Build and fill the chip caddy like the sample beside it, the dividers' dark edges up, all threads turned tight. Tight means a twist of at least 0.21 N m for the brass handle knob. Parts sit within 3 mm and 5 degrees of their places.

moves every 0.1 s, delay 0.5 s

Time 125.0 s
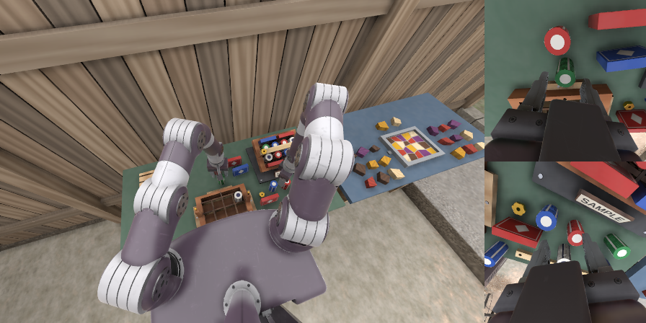C558 R553703345499600500559501581057e550574337 L471706355500600500600500505057e463588321

hold
R500499499 L501503498
L502507497
L501512497
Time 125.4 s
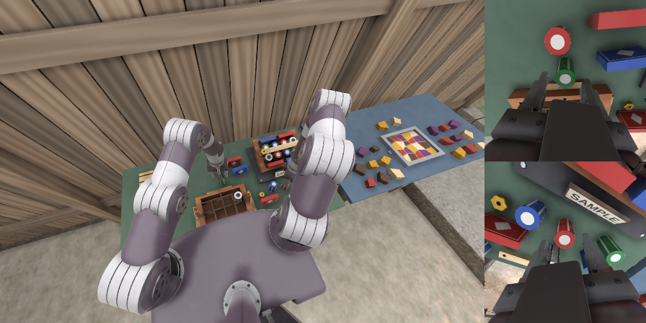C558 R557707347499600500556500583057e555580338 L470706355500600500600500505057e462588321

L500515498
L499515499
L499511499
L499506499
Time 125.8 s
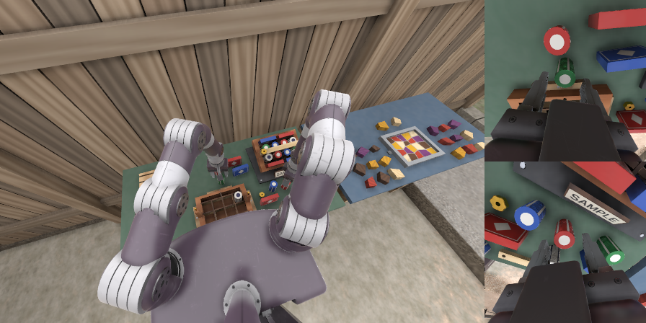C558 R558707347499600500556500583057e555580338 L471707355500600500600500505057e463589321

L500504499500500500476
hold
L499501498
L499500499
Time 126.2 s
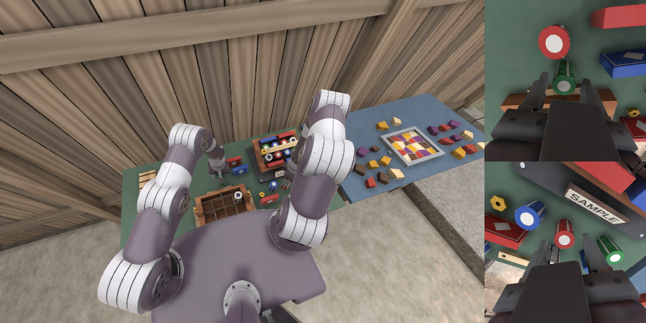C558 R558707347499600500556500583057e555580338 L471713354500600500600500505057e463594322

hold
L499500499501500500493
L499500499501500500504
hold
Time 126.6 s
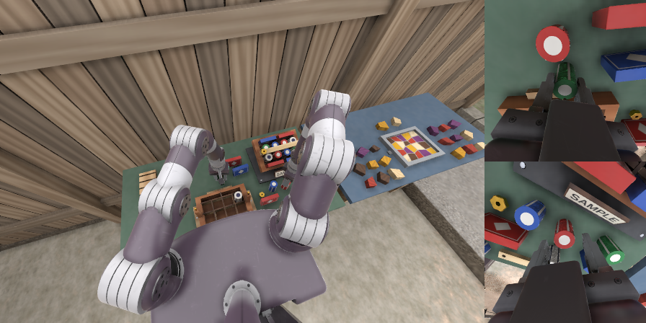C558 R558707347499600500556500583057e555580338 L471715354500600499600500505038e463596322

L499500499500500500500
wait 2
L499493497
L497484494
L494472484
